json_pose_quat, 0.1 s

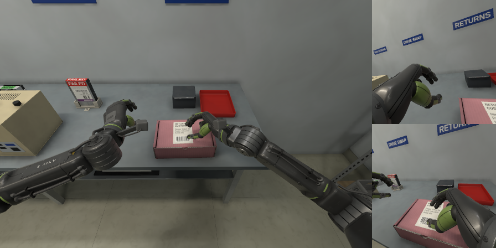R 511 -38 119, 20 74 -65, 97 -5 24, 34, tips 12 22 124, 23 70 125, 6 71 126, -10 40 66, -21 39 59. L 543 154 170, 67 -24 -70, -73 -39 -57, 36, tips 15 -22 125, 24 -72 125, 6 -72 126, -10 -40 66, -21 -39 60. Base. Head -3 44. Camera 105 -3 543, 72 -4 -70, -5 -100 0
{"right": {"position": [0.511, -0.038, 0.119], "rotation": [0.198, -0.623, -0.660, -0.371], "gripper": 0.034, "thumb": [0.012, 0.022, 0.124], "index": [0.023, 0.070, 0.125], "middle": [0.006, 0.071, 0.126], "ring": [-0.010, 0.040, 0.066], "little": [-0.021, 0.039, 0.059]}, "left": {"position": [0.543, 0.154, 0.170], "rotation": [0.108, -0.745, 0.541, -0.374], "gripper": 0.036, "thumb": [0.015, -0.022, 0.125], "index": [0.024, -0.072, 0.125], "middle": [0.006, -0.072, 0.126], "ring": [-0.010, -0.040, 0.066], "little": [-0.021, -0.039, 0.060]}, "base": [0.000, 0.000, 0.000], "head": [-0.051, 0.769]}

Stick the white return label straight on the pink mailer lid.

{"right": {"position": [0.510, -0.084, 0.138], "rotation": [0.199, -0.639, -0.640, -0.377], "gripper": 0.035, "thumb": [0.015, 0.021, 0.124], "index": [0.023, 0.071, 0.125], "middle": [0.007, 0.072, 0.125], "little": [-0.021, 0.039, 0.060]}, "left": {"position": [0.542, 0.153, 0.171], "gripper": 0.035, "thumb": [0.015, -0.021, 0.125], "index": [0.024, -0.072, 0.126], "ring": [-0.010, -0.040, 0.065], "little": [-0.021, -0.040, 0.060]}}
